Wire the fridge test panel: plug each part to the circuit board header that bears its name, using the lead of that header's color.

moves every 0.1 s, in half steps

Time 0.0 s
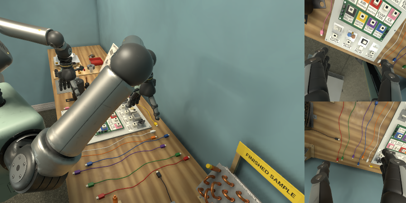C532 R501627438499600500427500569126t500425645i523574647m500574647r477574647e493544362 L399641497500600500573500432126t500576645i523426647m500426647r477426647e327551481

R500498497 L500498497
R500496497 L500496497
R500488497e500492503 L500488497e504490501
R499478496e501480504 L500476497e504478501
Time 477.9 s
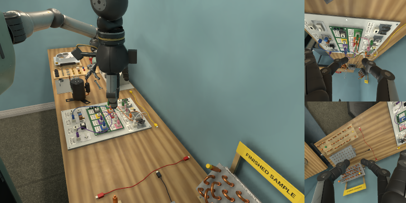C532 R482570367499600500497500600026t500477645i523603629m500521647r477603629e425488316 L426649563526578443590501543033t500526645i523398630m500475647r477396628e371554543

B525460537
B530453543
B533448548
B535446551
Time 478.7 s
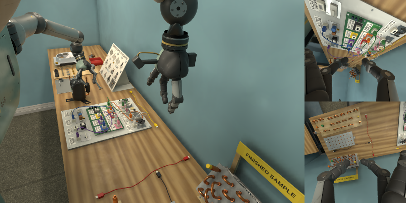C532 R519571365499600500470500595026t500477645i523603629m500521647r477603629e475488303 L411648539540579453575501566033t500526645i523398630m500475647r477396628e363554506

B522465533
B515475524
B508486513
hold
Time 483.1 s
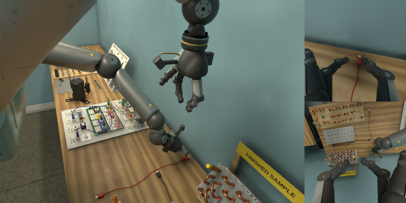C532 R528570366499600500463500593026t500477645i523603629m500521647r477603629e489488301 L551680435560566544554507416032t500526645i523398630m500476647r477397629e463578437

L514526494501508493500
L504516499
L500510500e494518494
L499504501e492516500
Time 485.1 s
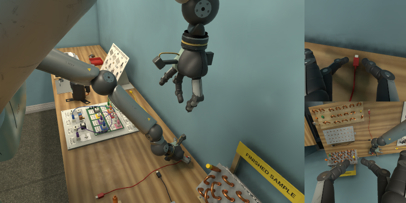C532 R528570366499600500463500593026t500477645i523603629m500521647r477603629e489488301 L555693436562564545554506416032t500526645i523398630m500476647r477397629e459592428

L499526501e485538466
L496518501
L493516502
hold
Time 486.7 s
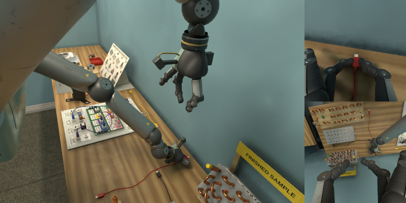C532 R528570366499600500463500593026t500477645i523603629m500521647r477603629e489488301 L556696436563563545554506416009t500516644i523401633m500490644r477401632e457596424

Li500507505m500551452r500507505
Lt500460471i500506504r500507505
Li500505503r500507505
Li500506503
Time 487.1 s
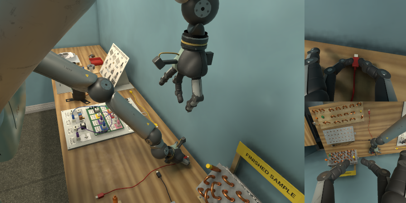C532 R528570366499600500463500593026t500477645i523603629m500521647r477603629e489488301 L555696436562564546554507416008t500515643i523411640m500489644r477404635e457596424

Li500506503
Li500506503r500507505
Lt500468481m500544467r500505503
Lt500488495i500499500m500518492r500501501
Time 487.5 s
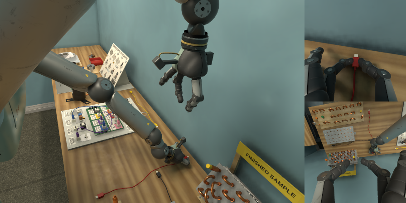C532 R528570366499600500463500593026t500477645i523603629m500521647r477603629e489488301 L555696436562564546554507416008t500515643i523417643m500489644r477404635e457596424

Lt500501500i500497498m500501500r500499500
Lm500501500
Lm500501499r500499499
Lt500502500
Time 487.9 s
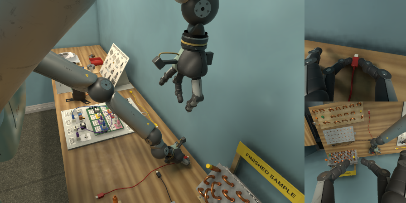C532 R528570366499600500463500593026t500477645i523603629m500521647r477603629e489488301 L555696436562564546554507416012t500516643i523415641m500486645r477403634e457596424

Lt500504500i500499500m500500498r500499500
hold
Lt500505501r500499499
Lr500502501
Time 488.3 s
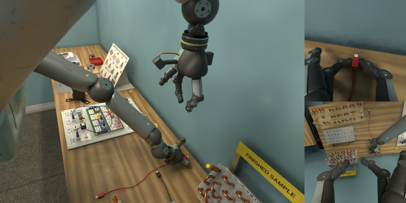C532 R528570366499600500463500593026t500477645i523603629m500521647r477603629e489488301 L555696436562564546554507416015t500518642i523413641m500485644r477402633e457596424

hold
L496500499t500505501r500503502
hold
L493498496t500505502m500500501r500503502
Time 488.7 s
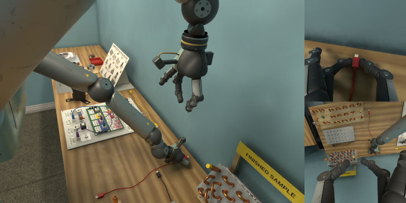C532 R528570366499600500463500593026t500477645i523603629m500521647r477603629e489488301 L555696436562564545554507416017t500520643i523414641m500485644r477403634e457596424

L489496495
L489498495r500503502
L489498495t500501501r500502502
hold
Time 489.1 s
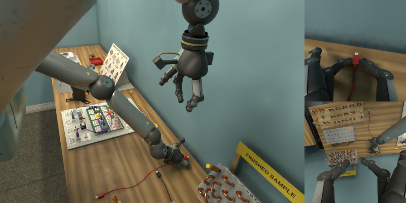C532 R528570366499600500463500593026t500477645i523603629m500521647r477603629e489488301 L554696435562564545554507416020t500523644i523414641m500485645r477405635e458595426

Lt500499500r500502502
Lt500498499
Lr500500501
Lt500497499
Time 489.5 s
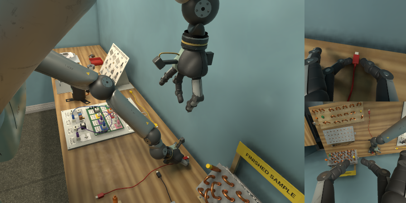C532 R528570366499600500463500593026t500477645i523603629m500521647r477603629e489488301 L554696435562564545554507416018t500522644i523414641m500485645r477404635e458594427

hold
Lt500497500r500502502
Lr500503502
L497502500t500499500r500502502
L497504500r500499499
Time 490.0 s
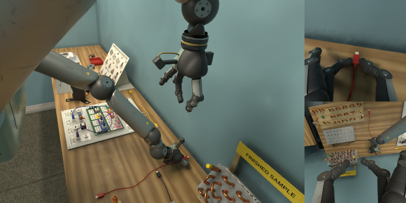C532 R528570366499600500463500593026t500477645i523603629m500521647r477603629e489488301 L554696435562564545554507416016t500519644i523414641m500485645r477405635e458595426

L497506500r500499499
L496508501
Lr500498498
Lt500501500
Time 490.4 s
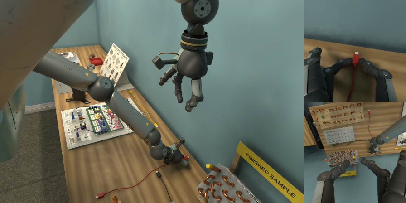C532 R528570366499600500463500593026t500477645i523603629m500521647r477603629e489488301 L554696435562563546554507416015t500518643i523414641m500485645r477404635e457595425

hold
hold
L496506501t500503502i500484488m500498502r500493494
L496504501t500500502m500501502
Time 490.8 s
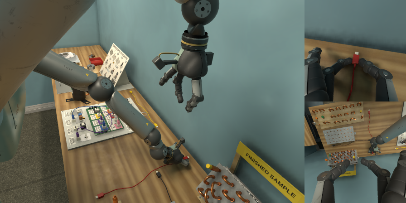C532 R528570366499600500463500593026t500477645i523603629m500521647r477603629e489488301 L554696435562564546554507416015t500518643i523413641m500485645r477404635e457595425

hold
L494504503t500499502m500504500
Lt500498502m500501500r500498498
Lt500495498i500500501m500513494r500499499
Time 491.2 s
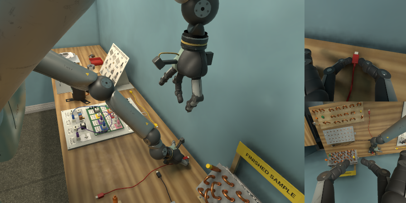C532 R528570366499600500463500593026t500477645i523603629m500521647r477603629e489488301 L554696434563564545554506416013t500517644i523398630m500485647r477399630e457595426

Lt500478489i500504504m500538477r500502501
Lt500464475i500506505m500552454r500504504
Lt500461471i500508506m500552450r500507505
Lt500460471i500507505m500552450r500508506
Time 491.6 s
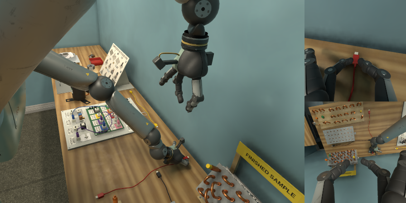C532 R528570366499600500463500593026t500477645i523603629m500521647r477603629e489488301 L554696435563564545554506416008t500514643i523404634m500488645r477401633e457595426

Li500507505m500553449r500506505
Li500507504r500506505
Li500507504r500506505
Li500507504r500508506
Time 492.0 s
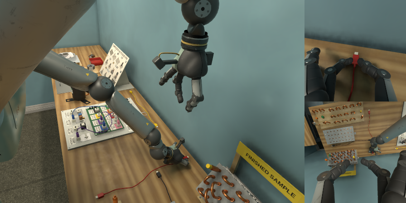C532 R528570366499600500463500593026t500477645i523603629m500521647r477603629e489488301 L554696435562564546554507416008t500514643i523411639m500488645r477403634e457595425

L496498501t500462472i500507504r500508506
L493480504i500507504
L490456507497498500500i500506503
L479434519492488509500t500464474i500505502m500552452r500504503
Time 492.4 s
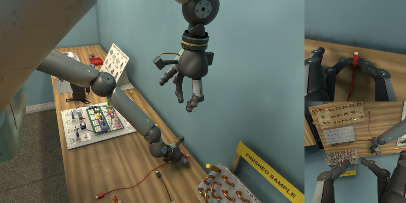C532 R528570366499600500463500593026t500477645i523603629m500521647r477603629e489488301 L553692436561564546555507417008t500514642i523420644m500488645r477410639e459591431

L468426525486478517500e504454559
L461426532485466521500t500462472m500553449e501468540
L455438535481458523500
L450448538478452523500
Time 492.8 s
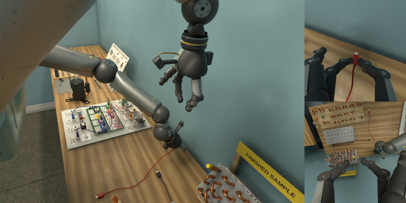C532 R528570366499600500463500593026t500477645i523603629m500521647r477603629e489488301 L545679442541577549572506430008t500514642i523423645m500488645r477411640e459583442

L448458542478452523500
L448464542478452520500
L444466543475452517500
L441468543472452515500
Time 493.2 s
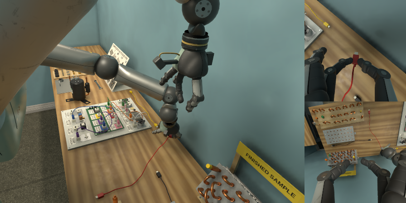C532 R528570366499600500463500593026t500477645i523603629m500521647r477603629e489488301 L535672449516588545589507454008t500514642i523423645m500488645r477411640e460579444

L441472543472452512500
L440476545473452510500
L441478546473452507500e492468537
L440478545470452505500t500464474m500552453e485456553
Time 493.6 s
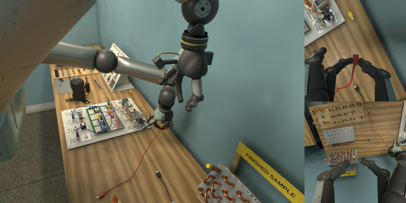C532 R528570367499600500463500593026t500477645i523603629m500521647r477603629e489488301 L523667458496596528599508486008t500514642i523423645m500488645r477411640e457575452

L440478545470452502500e471462564
L437482548472452500500t500462472m500553449e454474570
L438484546472454498500t500463474m500552452e444484572
L437486548472452495500t500468479i500502501m500548461r500501501e432486576
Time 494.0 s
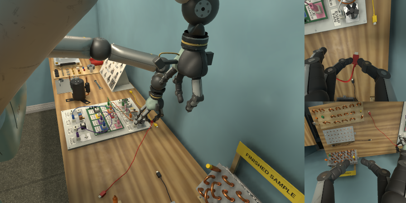C532 R528570367499600500463500593026t500477645i523603629m500521647r477603629e489488301 L509663469490600501597509524008t500514642i523423645m500488645r477411640e446569469

L437488545474454492500t500470482m500545466e421486576
L436490546476454490500t500475486i500504502m500540474r500502501e409484573
L437490545476452488500t500480490m500533481e398488568
L437492542477452486500t500476487i500499500m500539475r500499499e391496558
